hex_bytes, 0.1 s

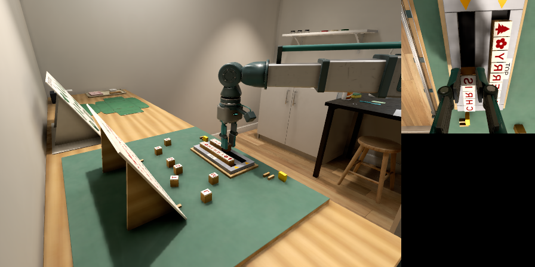R 92 304 657, 0 100 0, -83 0 -56, 21. Base. Camera 370, 0 38 93, 100 1 0

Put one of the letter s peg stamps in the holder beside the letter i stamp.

7F27FB80C800800800DFC800800800
